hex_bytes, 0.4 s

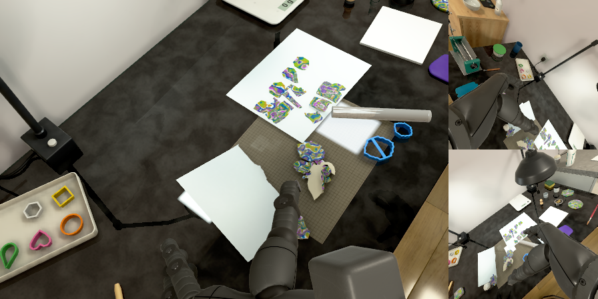R 331 405 404, -76 62 -17, -2 24 97, 96, tips 15 -12 123, 21 106 124, 4 106 125, -13 107 122, -28 104 102. L -20 318 122, -11 45 88, 88 -37 30, 96, tips 15 12 123, 21 -106 124, 4 -106 125, -13 -107 122, -28 -104 102. Camera 713, -7 85 53, 100 8 0

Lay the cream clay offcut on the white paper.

83E8027D37FE7EC80600080080080080080080080080080080080080080080080085081D7E87FC7F47EC000800800800800800800800800800800800800800800800
